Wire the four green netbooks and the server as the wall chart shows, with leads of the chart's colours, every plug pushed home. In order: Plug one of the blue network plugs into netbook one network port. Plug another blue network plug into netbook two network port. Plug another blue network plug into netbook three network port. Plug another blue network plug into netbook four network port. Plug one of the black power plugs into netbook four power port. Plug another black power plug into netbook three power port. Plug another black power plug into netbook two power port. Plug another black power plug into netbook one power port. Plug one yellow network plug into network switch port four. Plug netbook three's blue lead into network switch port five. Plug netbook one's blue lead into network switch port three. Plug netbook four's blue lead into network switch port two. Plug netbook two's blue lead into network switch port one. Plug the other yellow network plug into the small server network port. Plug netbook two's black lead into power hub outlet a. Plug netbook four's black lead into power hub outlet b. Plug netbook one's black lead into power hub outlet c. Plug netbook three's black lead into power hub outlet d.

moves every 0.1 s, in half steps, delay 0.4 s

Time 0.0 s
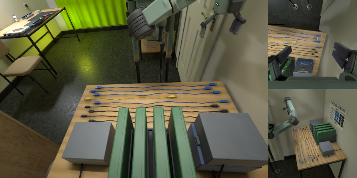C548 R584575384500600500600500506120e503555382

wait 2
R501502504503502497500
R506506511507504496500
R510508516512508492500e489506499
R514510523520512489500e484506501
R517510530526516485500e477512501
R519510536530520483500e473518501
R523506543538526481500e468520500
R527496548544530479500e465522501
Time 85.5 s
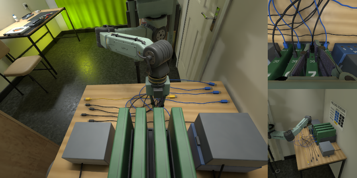C548 R514619324500599484600499495012e458573403

R499500490
R499500490
R499500490
R499500490
R500500487
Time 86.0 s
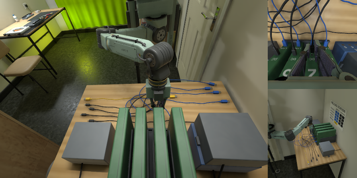C548 R514619321500599484600499495012e459574401

R500500487498502501500
R499500485
R499500484
hold
hold
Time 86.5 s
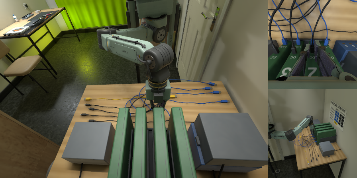C548 R514619319500599485600499495012e460574400

R499500496
R501500502
hold
hold
R501500502500500500510
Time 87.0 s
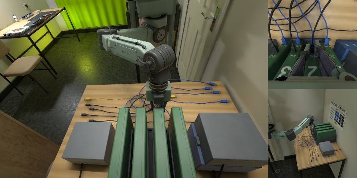C548 R514619318499599485600500494012e461574399

R501500502500500500509
hold
hold
R500496500
R499484504e501486504
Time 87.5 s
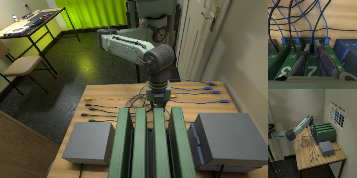C548 R514619318499599484600500494012e461574400

R506470511500496500500e504478505
R532458531500484500500e503476508
R562458551501470502500e506480504
R584474550501458502500e514488491
R596494535501450502500e526500472
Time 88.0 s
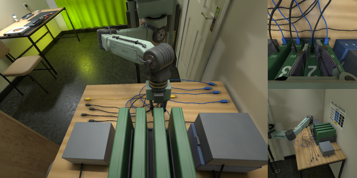C548 R514618319499599484600500494021e461573400

R603508518501446502500e538508457
R605514505501446502500e545514451
R603518499501446502500e554516446
R604520494500446500500e558516447
R599520494498448501500e558514453
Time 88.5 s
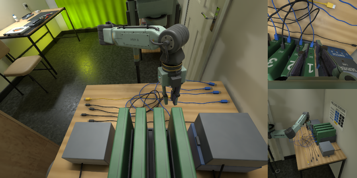C548 R530610328503599484597501522021e464569399

R602518495498446501500
R602518495498446501500
R604520494498446501500e573516459
R601520493497448499500
R598518490497450499500
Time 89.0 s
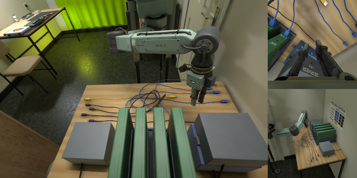C548 R557615328508599487575503566021e478573385

R591518482497452499500
R583518476497456499500e575512477
R559514474497468499500e560508484
R536508475496480499500
R521506480498488501500
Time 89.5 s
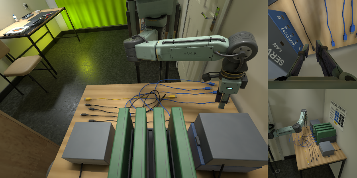C548 R583620326513599491537504593021e497578374

R514506485498492501500
hold
hold
hold
hold
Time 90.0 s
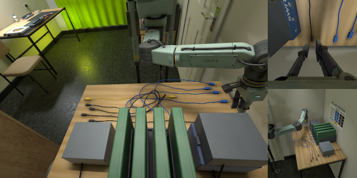C548 R597623320515599493510505599021e512581370

R500516500
R500534500
R499554498502498499500
R501564496e494532496
R501568497500498500500e491528499
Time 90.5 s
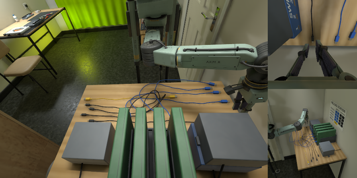C548 R598624319515599493509506599021e513581370

R499558498
R499542498
R499526498
R500516500
R500512500
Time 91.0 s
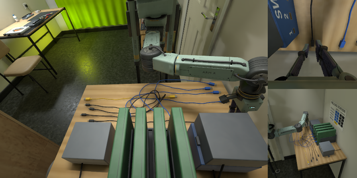C548 R598637319515599494508505600021e512588369

hold
hold
hold
R500500500500500500479
hold
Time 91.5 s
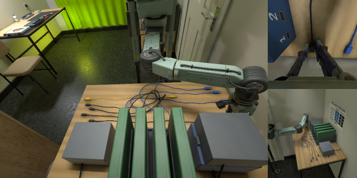C548 R598645319515599494507505600021e511592368

hold
hold
hold
hold
hold
hold
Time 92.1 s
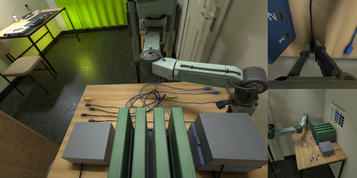C548 R598645319515599494507505600013e511592368

R500490500
R501474502
R497446505500504500500
R491414511500510500500e494452506
R485406518502524499500e485442511
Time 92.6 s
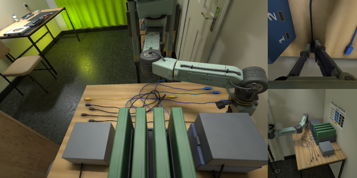C548 R598645319515599494507505600012e511592368

R481426525504540499500
R478454529504550499500
R477466531504554499500
R475472532504554499500e471470514
R476474529504554499500
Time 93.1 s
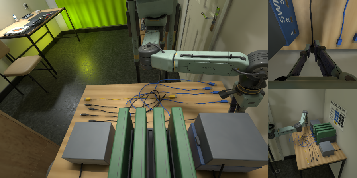C548 R597629321515599492516505599012e510583370

R473476526504554499500
R465478527504554499500
R444482523504554499500e451474525
R415486518502554499500e431476534
R391494509502550499500e417486541
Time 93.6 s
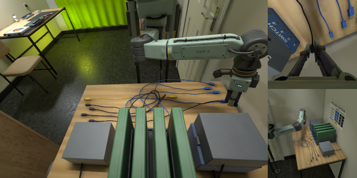C548 R591619329512599488560502580012e502575373

R377498504502548499500e409492550
R372502501502544499500e413494555
R367502501501544502500e415494560
R368504496501544502500e423498560
R373506488501542502500e434502556
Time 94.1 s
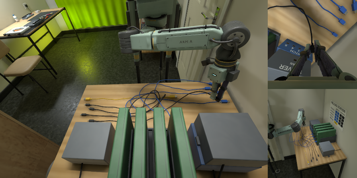C548 R573615334507599485590500543012e487570381

R395510476503534501500e455506541
R435514463501520502500
R468514460501510502500
R491510467
R499506477
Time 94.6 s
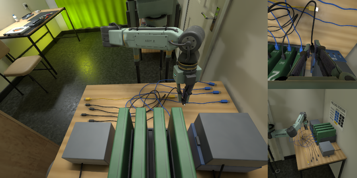C548 R539616333501599484600500504012e466569396

R501504485
R499502492
hold
R500500500
hold
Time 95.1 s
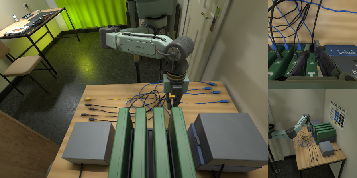C548 R530619325499599485600500494012e465571396

hold
R501500497
R499500492
R499500490
R498500488
R500498487
R500498487
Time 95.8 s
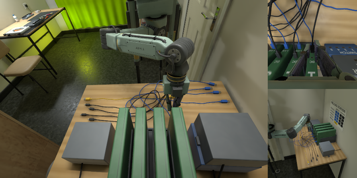C548 R530619324499599484600500494012e466572395

R501500489
R499500490
R499500490
R499500490
R499500490
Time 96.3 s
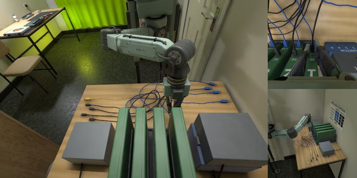C548 R529619321499599485600500495012e467572394

R499500490
R499500490e504494499
R500500487
R499500485
R499500485
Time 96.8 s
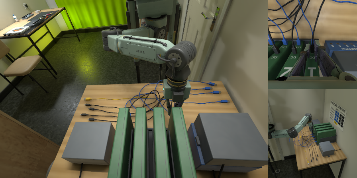C548 R529619319499599485600500495012e468573393

R499500490
hold
R499500492496502499500
hold
hold
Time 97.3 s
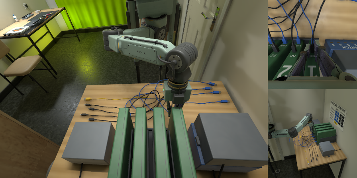C548 R529619317499599486600500495012e469572392

R499500496
R501500502
hold
hold
R499500503500500500510
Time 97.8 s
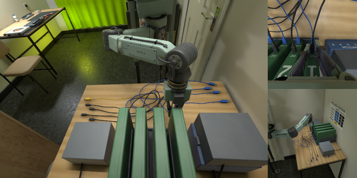C548 R529619317499599485600500494012e469572392

R499500503500500500509
hold
hold
R500496500
R501484504
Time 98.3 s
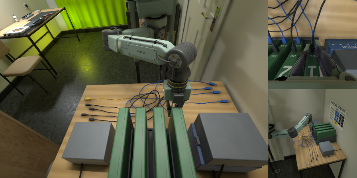C548 R529619317499599484600500494016e469572392

R502468512500496500500
R504458537500482500500
R506458561498466501500e472482535
R509474569497454499500e463492540
R509494563497448499500
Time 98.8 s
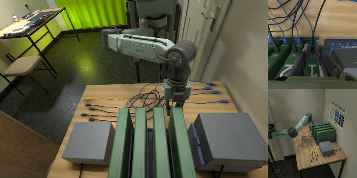C548 R529617318499599484600500494021e469572393

R507510552497446499500
R508518548497444499500
R508520544499446498500
R508520542499448498500e476534517
R508520542499448498500e478534516
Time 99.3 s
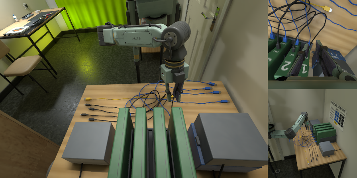C548 R531610333505598482596500529021e462570400

R508520544499446496500e478538516
R508520544499446496500
R508520542499446496500
R508520544499446498500
R508520542499448498500e490534508
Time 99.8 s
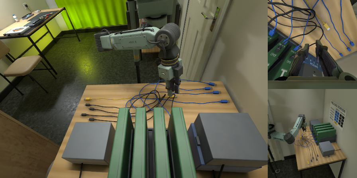C548 R533615344515598485571500571021e455580405

R506518538499452498500e492530507
R506518536501456496500e494530506
R505512526501468497500e495522504
R502508518501478497500
R501504510500488500500
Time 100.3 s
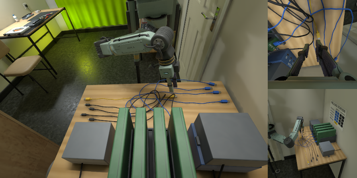C548 R535621355523597493529500596021e451590408

R502504506500492500500
hold
hold
hold
R500512500
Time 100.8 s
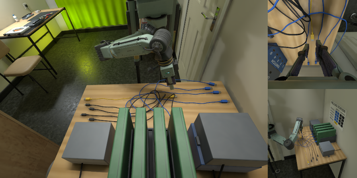C548 R536623361526597498507500600021e449596409

R500524500
R500536500500498500500
R500540500
R501542502
R501542502500498500500
R500542500e496516508
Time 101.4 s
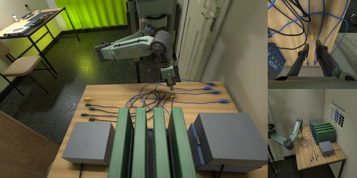C548 R536626361526597499506500600021e449598409

R499540498e496514508
R498536501
R501530502
R501520502
R499512503
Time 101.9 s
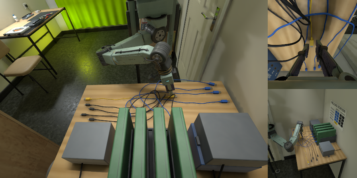C548 R536637361526596499504500600021e449604410

R497506505
R501504508
R503504508
R501504504
hold
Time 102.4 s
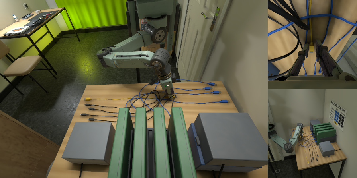C548 R536644361526596499504500600021e448608411

hold
hold
R500500500500500500479
hold
hold
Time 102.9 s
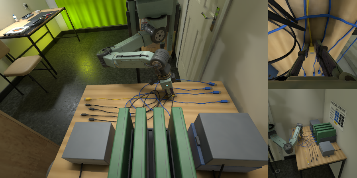C548 R536644363526597499504500600021e448608412

hold
hold
hold
hold
hold
R502492499
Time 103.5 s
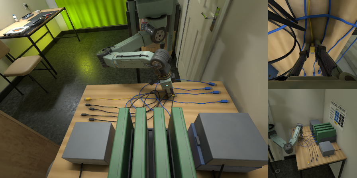C548 R536644363526597499504500600014e448608412

R506478500500502500500
R520470497501512502500
R539470491501530502500
R554476486500544500500
R559484486499548498500e530464458
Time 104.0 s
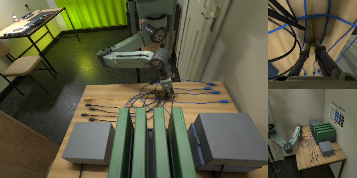C548 R537643362526596499504500600014e448608412

R559490486499550498500e532464457
R556492483500552500500e534466457
R552492478499554498500e540466457
R541494471499552498500e538466464
R530494463500554500500e535468467
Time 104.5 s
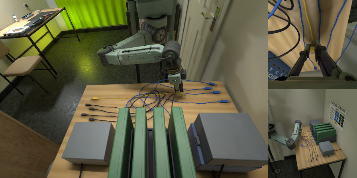C548 R548637360524597491535500594014e453600403

R518498454500554500500
R512498447498554501500
R507500445498552501500
R504498444500552500500
R504498444499552498500
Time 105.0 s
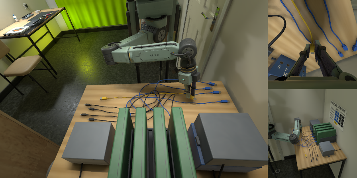C548 R559636352517597481575499566014e463591393

R504500444498552501500e535478478
R504500444498550501500
R505500446498542501500
R502502451500532500500
R501502460500520500500
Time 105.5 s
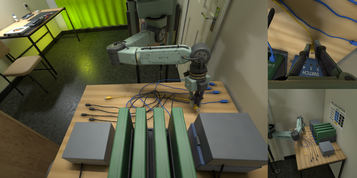C548 R561635338507597476597499524014e472587385

R499502471498510501500
R498502482
R500502487
R501502491
hold
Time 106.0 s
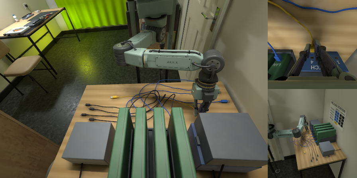C548 R562636325499597475600500494014e481585380

hold
hold
R499498498
R500498494
R499498490
R500500487
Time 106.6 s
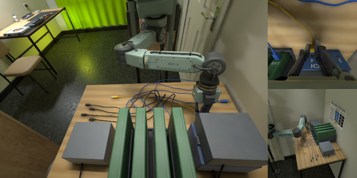C548 R561636322498597474600500494014e482585379

R500500487
R500500487e502496499
R499500490e502494499
R499498490e502496499
R499500490e502500499
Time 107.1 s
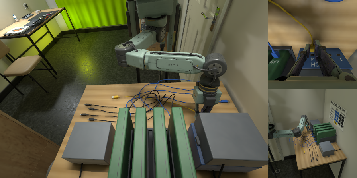C548 R561636320498597474600500494014e483585379

R498500488
R500500487
R499500485
R499502485
R499502484
